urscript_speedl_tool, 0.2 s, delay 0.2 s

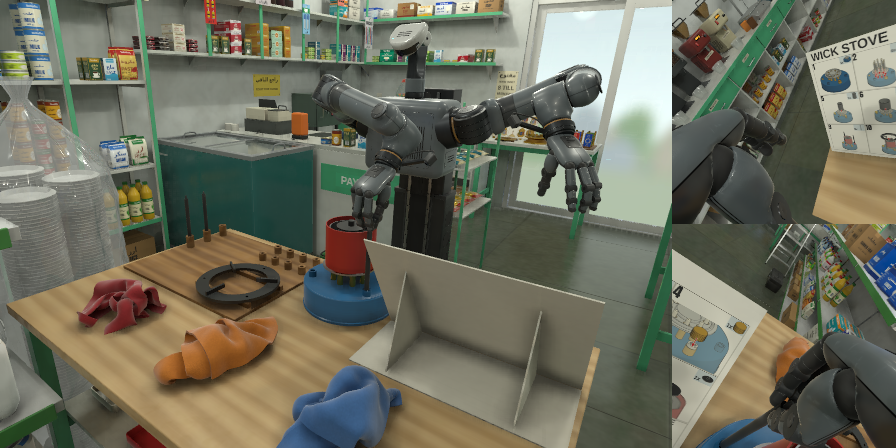R 87 325 929, -3 100 -2, -73 -4 -68, 2, tips 17 38 123, 24 56 125, 6 55 124, -14 43 56. L 489 247 901, 0 100 0, -18 0 98, 96, tips 17 13 122, 29 -106 123, 6 -107 125, -18 -107 121. Camera 579, 1 33 94, 100 -2 0

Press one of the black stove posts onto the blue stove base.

speedl(in_tool([0.003, -0.001, 0.004, 0.00, 0.00, 0.00]), a=5) # right
rq_move(255) # right
set_thumb([0.000, 0.000, 0.000]) # right
set_index([0.000, 0.000, 0.000]) # right
set_middle([0.000, 0.000, 0.000]) # right
set_ring([0.000, 0.000, 0.000]) # right
speedl(in_tool([0.000, 0.000, 0.000, 0.00, 0.00, 0.00]), a=5) # left
rq_move(0) # left
set_thumb([0.000, 0.000, 0.000]) # left
set_index([0.000, 0.000, 0.000]) # left
set_middle([0.000, 0.000, 0.000]) # left
set_ring([0.000, 0.000, 0.000]) # left
